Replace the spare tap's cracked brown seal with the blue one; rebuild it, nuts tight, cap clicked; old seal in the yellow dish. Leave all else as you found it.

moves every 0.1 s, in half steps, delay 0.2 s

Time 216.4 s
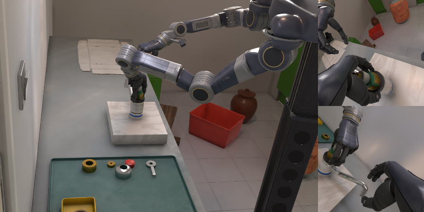C528 R500674661471594482420466450046t515516624i524577626m506578626r490540567l478540559e602622720 L499689618500600500468500405052t514487624i524420625m506420625r490459557l478459552e558652575

L504500498498390501500t500503500m500498500r500500501
L504498498498384501500r500500502l501500502
L502498499501384502500t501501500r500500504l500500503e578530505
L502498499501386502500t501500500l500501503
L502498499498388501500
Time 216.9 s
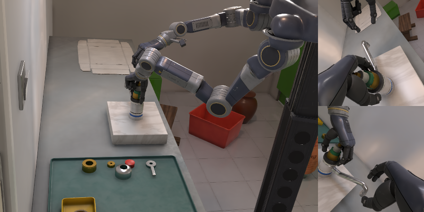C528 R500674661471594482420466450046t515516624i524577626m506578626r490540567l478540559e602622720 L499689617501600500560499420059t514491624i524416625m506416625r490459559l478459553e582667576

L500498500498388501500r500500502l501500502
L500500500498388501500r500500502l501500502
L500500500500386500500r500500502
L502498499498384501500r500500502l500500502
L502498499498382501500r500500502
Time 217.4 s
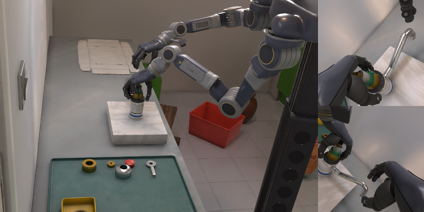C528 R500674661471594482420466450046t515516624i524577626m506578626r490540567l478540559e602622720 L499689617501600500599499512060t515491624i524416625m506416625r490459563l478460557e589664584

L502496499498388501500t500495500i500505500m500505500r500501502l500501502
L501496497497412499500
L501496497498440501500t500495500i500505500m500505500r500500501
L503496497500470500500t500501500i499500500m500501500
Lt501494499i499502499m500503499
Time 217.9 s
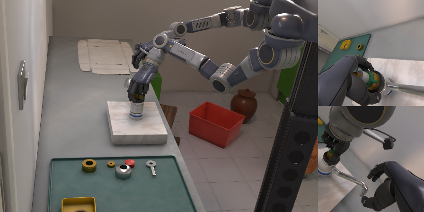C528 R500674661471594482420466450046t515516624i524577626m506578626r490540567l478540559e602622720 L499689618500600500553500585053t515487624i524419626m506419626r490460566l478461559e579649597

Lt502486498i499506499m500507498r500500497l501499498
L504498498500500500500t502479497i499510499m500510498
Li499510499r500500497l501499497
Lt501480497i499512499m499511498r500500497
L503498497500506500500r500500497l500500498
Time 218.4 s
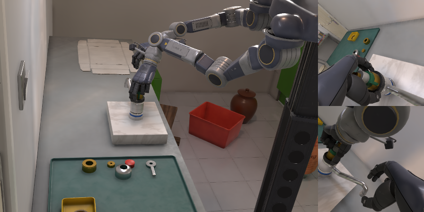C528 R500674661471594482420466450046t515516624i524577626m506578626r490540567l478540559e602622720 L499689618500600500541500591050t515485624i524420625m507420625r490460563l479460558e576645599

L503498497500528500500r500500497l500500498
L503500497502556499500e543546483
L504500498502588499500t500479497r500499497l500499498
L504500498500608500500
L504500498500616500500
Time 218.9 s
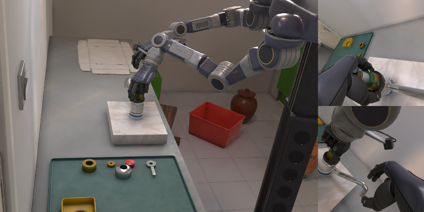C528 R500674661471594482420466450046t515516624i524577626m506578626r490540567l478540559e602622720 L499689618500600500559500580049t516485624i524421625m506421625r490460560l479460554e580651596

L503500497502618499500t499480496r500499498l500499498
L503500497502616499500
L503500497500612500500
L503500497500612500500t498480496r499499499
L503500497502612499500
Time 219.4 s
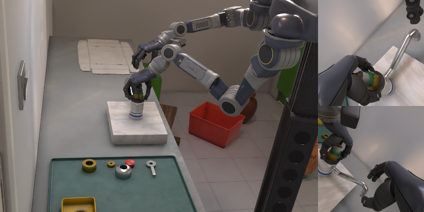C528 R500674660471594482420466450046t515516624i524577626m506578626r490540567l478540559e602622720 L499689618501600500599499489049t516485624i524421625m506421625r490458556l478458552e589666581

L503500497504614498500e438480495
L503500497502618499500
L501500497501618497500
L500500496501614497500
L500498496502594499500
